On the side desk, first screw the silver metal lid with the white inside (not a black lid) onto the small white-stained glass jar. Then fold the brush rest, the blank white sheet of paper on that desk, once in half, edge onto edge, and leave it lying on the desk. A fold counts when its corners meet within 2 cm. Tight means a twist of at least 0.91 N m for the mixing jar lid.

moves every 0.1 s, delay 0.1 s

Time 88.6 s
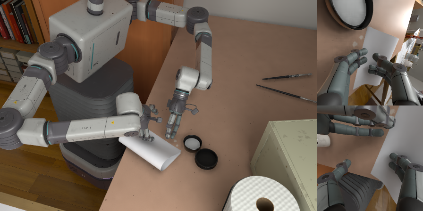C546 R498711430533586539476547415090t500446646i512553647m488553647e387663387 L514712419473573437471432433011t500514646i512486647m488486647e547659549

L486504490
L490508493
L496511498
L499511502
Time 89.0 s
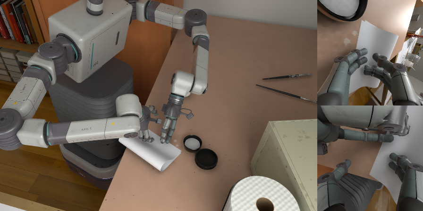C546 R498712430533586539476547415090t500446646i512553647m488553647e387663387 L510715416473573438471432433011t500514646i512486647m488486647e545659544

L499509502
hold
hold
R500500500 Li500498500m500498500
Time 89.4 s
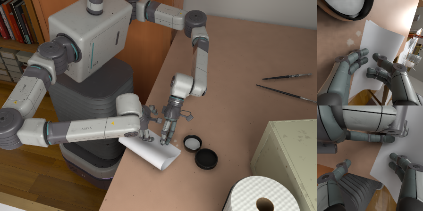C546 R498712430533586538477547415090t500446646i512553647m488553647e387663387 L510717416473573437471432433009t500514646i512489646m488489646e545661544

hold
hold
Li500496501m500496501
R498496499
R495492495
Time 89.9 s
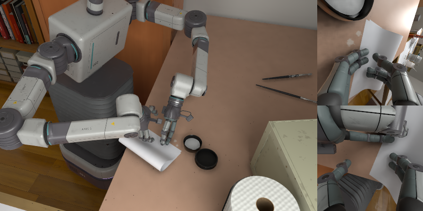C546 R498712430533586539476547415090t500446646i512553647m488553647e387663387 L510717416473574438471432432008t500514646i512489646m488489646e545661544

R491485487 L499503501i500495502m500495502
R487479478
R486476473501506504500
R489480474502517510500 L499503501i500495502
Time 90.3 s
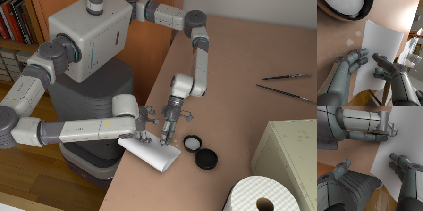C546 R495707425533586539476547415090t500446646i512553647m488553647e383662387 L510717416473573438471432432009t500514646i512488646m488488646e545661544

R494485479503525515500 Lm500495502
R497490485503528516500
R499492488502529516500 Li500495501
R500495490502529515500 Lm500495501
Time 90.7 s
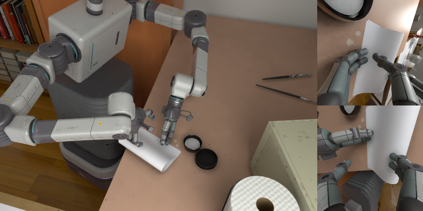C546 R491701415528590533444543429090t500446646i512553647m488553647e382660387 L510717416473573438471432432010t500514646i512488647m488488647e545661544

R501495491501530515500
R501497492501530514500
R501497493500531514500
R501498494500531513500e516494498
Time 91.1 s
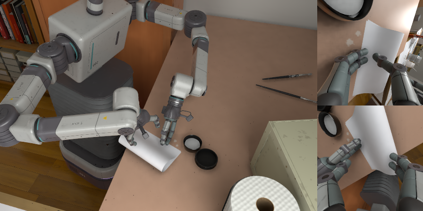C546 R491700410521595525413529460090t500446646i512553647m488553647e387659386 L510717416473573438471432432010t500514646i512488647m488488647e545661544

R502498495499532512500e516493498
R503499495498532511500e516494498 Li500494501
R503500496497532510500 Lm500495501
R503500496497532510500
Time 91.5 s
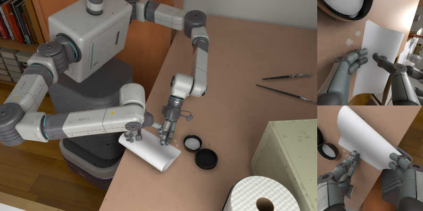C546 R492700408513598516401513503090t500446646i512553647m488553647e392656386 L510717416473573438471432432010t500514646i512488646m488488647e545661544

R503501497496531509500 Li500494502
R503502498496531508500 Lm500494502
R503503499496530507500 Li500494502
R503503500496526505500
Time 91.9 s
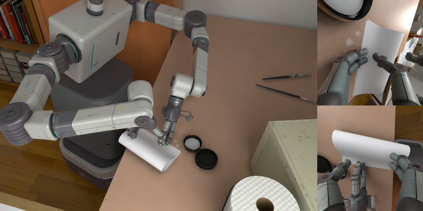C546 R493701406505600507411501545090t500446646i512553647m488553647e399655385 L510717416473573438471432432010t500514646i512487646m488487646e545661544

R502503501496520504500
R502502502497514503500
R501503502498508501500
R499506501
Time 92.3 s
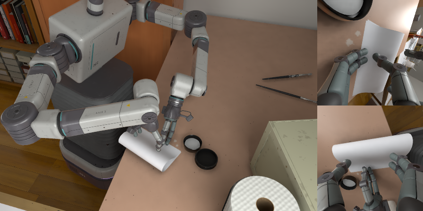C546 R494703405500600502428499570090t500446646i512553647m488553647e403655385 L510717416473573438471432432010t500514646i512487647m488487647e545661544

R498511500
R498516498
R498518498
R498518498e500503500 Lm500495501
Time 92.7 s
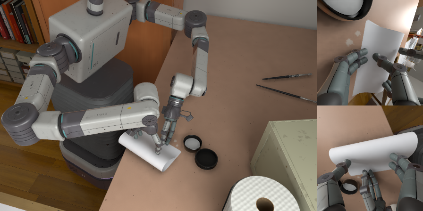C546 R494708405500600501430500572090t500446646i512553647m488553647e402656385 L510717416473573438471432433011t500514646i512487647m488487647e545661544

R498518499e500502500
R498516498500500500500
R497515499
R498512499
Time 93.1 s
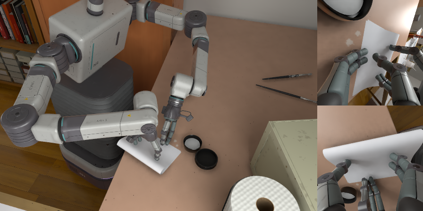C546 R493716404500600501430499572090t500446646i512553647m488553647e400658385 L510717416473573438471432433010t500514646i512487647m488487647e545661544

R499507500
hold
R499497501
R499493501
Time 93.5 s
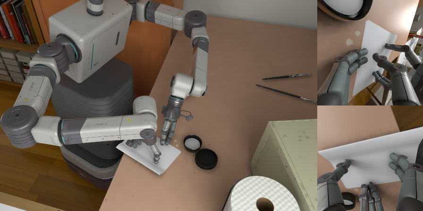C546 R492719403500600501430499572090t500446646i512553647m488553647e400659385 L510717416473573438471432433010t500514646i512487647m488487647e545661544

R498488498
R495485494
R491488490
R487495486
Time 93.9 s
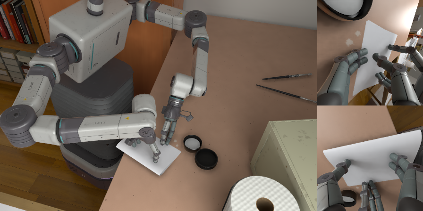C546 R491715402500600501430499572090t500446646i512553647m488553647e399658385 L510717416473573438471432433010t500514646i512487647m488487647e545661544

R488503487
R494509493
R498512499
R500511501
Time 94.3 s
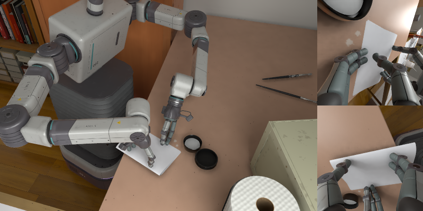C546 R487716397500600501430499572090t500446646i512553647m488553647e394658386 L510717416473573438471432432010t500514646i512487647m488487647e545661544

R500507501
hold
hold
hold
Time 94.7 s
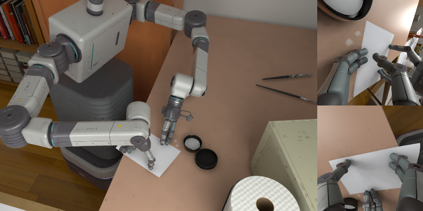C546 R487719397500600501430499572090t500446646i512553646m488553647e394659386 L510717416473573437471432433010t500514646i512487647m488487647e545661544

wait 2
R499502501 L500499502t500502500i500492502m500492502
L500494502t500508500i500485501m500485501
R499503501 L501485503t500513500i500478500m500478500
R500503500 L502476504t500517499i500473498m500472498
R504503497 L504469506t500518500i500478498m500477498
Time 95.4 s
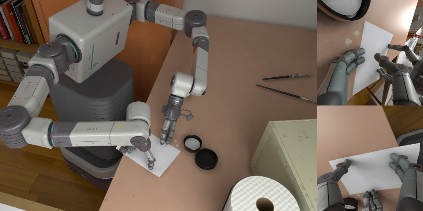C546 R487719397500600501430499572090t500446646i512554646m488553646e394659386 L510715416473573438471432432028t500521646i512476648m488476647e546660544

R510503492 L505468508t500518500i500487499m500487499
R517503487i500498501 L508468511i500496500m500496500
R521502485t500498500i500497501m500498501 L509469512m500501501e504487511
R518502486 L509471512500501500500e503488511
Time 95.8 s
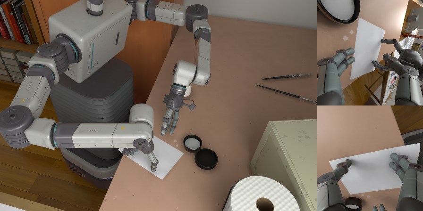C546 R491719394500600501430499572090t500447645i512555646m488554646e398659385 L512702419473573437471432433069t500541646i512456646m488456646e547655548

R514501489m500497500 L508472511
R508496494t500497500i500496500 L506479509
R502487498 L503487506
R499473499t500499500i500498500m500499500 L501493504
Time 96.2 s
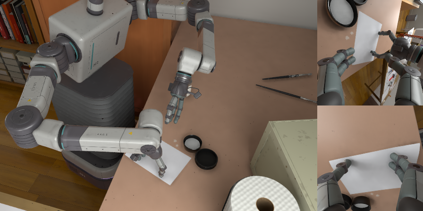C546 R497719389500600501430499572090t500446646i512553647m488552647e403659385 L516692423473573437471432433070t500544646i512457646m488457647e548650553

R496461497t500501500i500501500m500501500
R493455495
R492455492e500486500
R493464494i500501500e502486501
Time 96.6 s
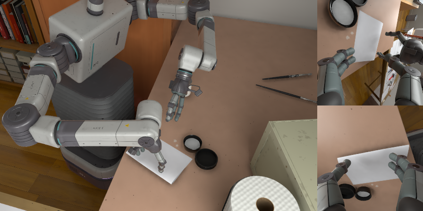C546 R496706387500600501430499572090t500445646i512552647m488552647e402656385 L516690424473573438471432433070t500544646i512457646m488457647e549649553

R496477496e503493501
R498487499 L500497501
hold
hold
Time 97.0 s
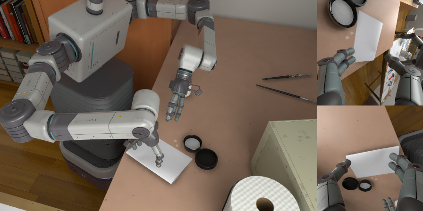C546 R494695385500600501430499572090t500446646i512552647m488552647e401652386 L516690424473573438471432433070t500544646i512457646m488457647e548649553

R500498501
hold
hold
R499498502
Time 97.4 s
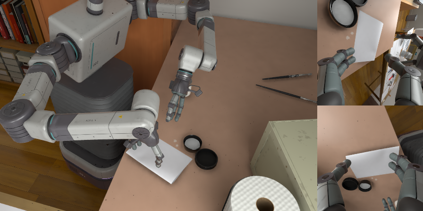C546 R494695385500600501430499572090t500446646i512552647m488552647e401652386 L516691424473573438471432433070t500544646i512457646m488457647e548649553

R499498502
hold
hold
hold
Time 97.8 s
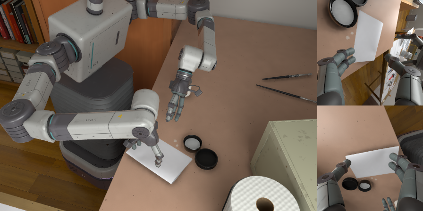C546 R494695385500600501430499572090t500446646i512552647m488552647e401652386 L516691424473573438471432433070t500544646i512457646m488457647e548649553

hold
hold
hold
hold
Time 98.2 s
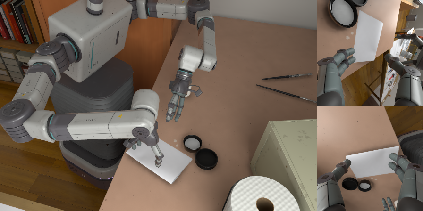C546 R494695385500600501430499572090t500446646i512552647m488552647e401652386 L516691424473573438471432433070t500544646i512457646m488457647e548649553

done
